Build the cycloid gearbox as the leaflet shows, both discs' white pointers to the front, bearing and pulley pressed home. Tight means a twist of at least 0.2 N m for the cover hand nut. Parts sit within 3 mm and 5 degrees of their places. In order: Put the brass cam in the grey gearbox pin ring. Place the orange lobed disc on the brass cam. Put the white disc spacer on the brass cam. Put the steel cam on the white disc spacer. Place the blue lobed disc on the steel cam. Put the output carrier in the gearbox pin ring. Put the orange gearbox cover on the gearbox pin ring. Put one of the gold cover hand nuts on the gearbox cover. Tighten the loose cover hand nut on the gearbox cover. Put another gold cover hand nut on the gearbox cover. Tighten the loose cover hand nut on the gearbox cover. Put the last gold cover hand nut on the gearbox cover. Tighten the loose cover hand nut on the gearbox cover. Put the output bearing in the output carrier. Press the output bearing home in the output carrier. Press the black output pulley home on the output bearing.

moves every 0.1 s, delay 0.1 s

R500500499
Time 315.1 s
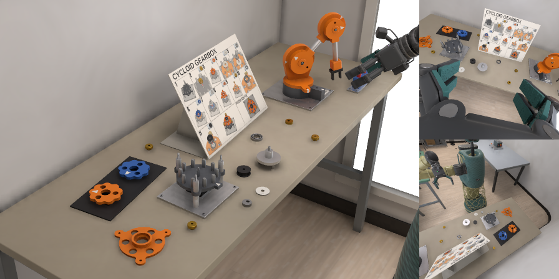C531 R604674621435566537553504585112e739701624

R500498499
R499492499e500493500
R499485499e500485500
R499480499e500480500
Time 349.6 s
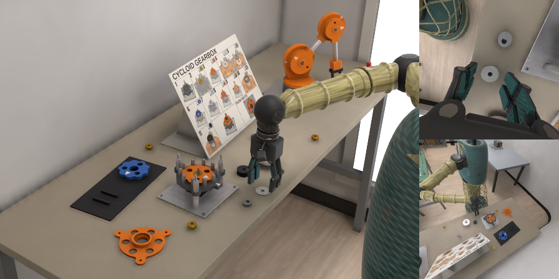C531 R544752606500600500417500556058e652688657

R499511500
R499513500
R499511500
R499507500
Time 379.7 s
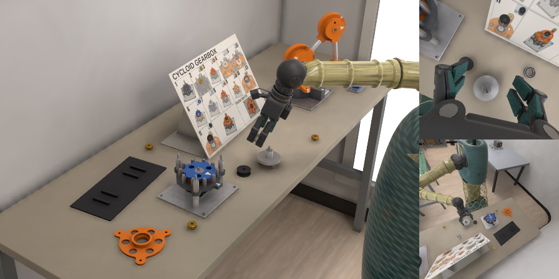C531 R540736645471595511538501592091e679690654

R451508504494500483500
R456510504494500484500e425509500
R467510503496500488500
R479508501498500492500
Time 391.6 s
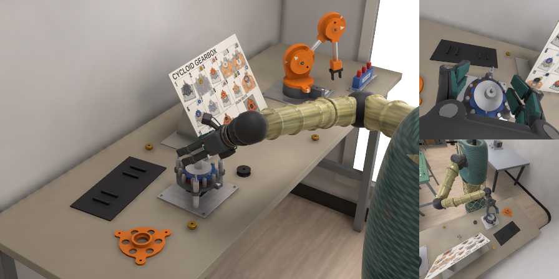C531 R492723599437561548561500580083e618714647

R469500453501487500500e465505487
R466513447500487500496e463512482
R466522447500488501500e464516479
R467527447500488501500e467518478
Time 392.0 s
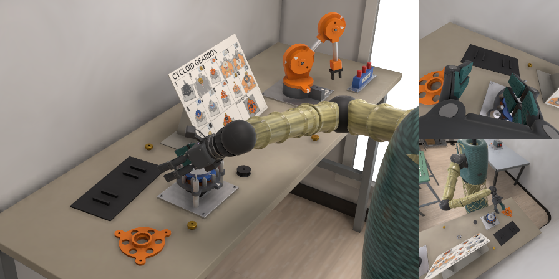C531 R478725577428560536545500590076e603716642

R468531449500488501500e471519478
R470534452500488501500e475519478
R474534458500489501500e481518481
R479530466500490502500e487516484
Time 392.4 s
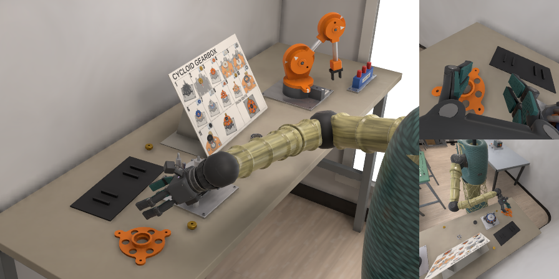C531 R465738556423559523529500596076e589723632

R486524477500492501500
R493516487500495501500
R497509494
hold
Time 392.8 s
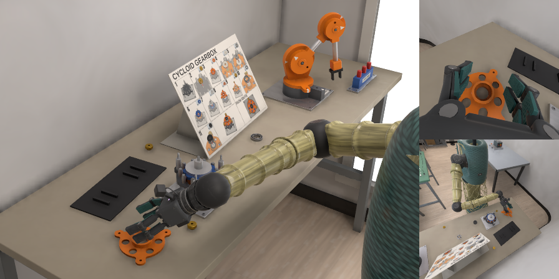C531 R459748547420558516520500598076e585728626

hold
hold
R500503500
R500506500
R500510500
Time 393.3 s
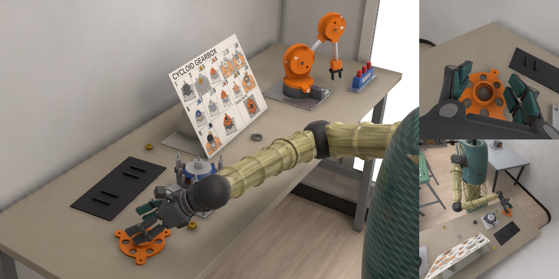C531 R459748547420558516519500598076e585729626

R500513500
R500512500
R500508500
hold
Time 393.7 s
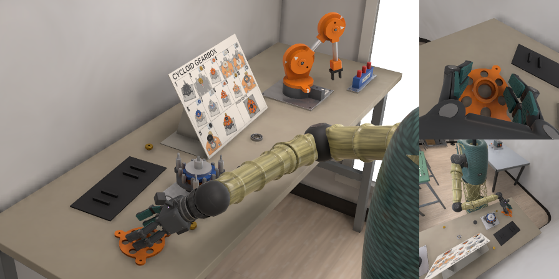C531 R459753547420558516519500598076e586731625

hold
R500500500500500500460
R500500500500500500460
R500500500500500500460
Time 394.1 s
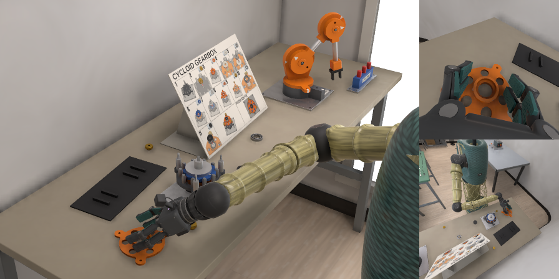C531 R459754547420558516519500598075e586732625

R500500500500500500460
R500500500500500500490
R500500500500500500490
R500500500500500500490
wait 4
R501494500
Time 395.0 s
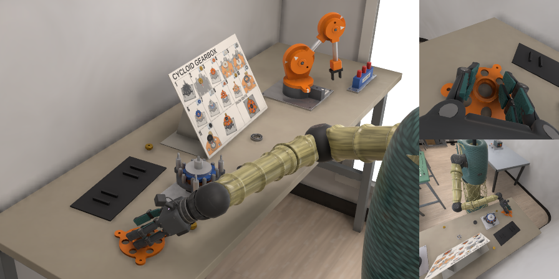C531 R459754547420558516519500598051e586732626

R501486501
R503475504e499489505
R506465508500501499500e500485508
R511457516500502500500
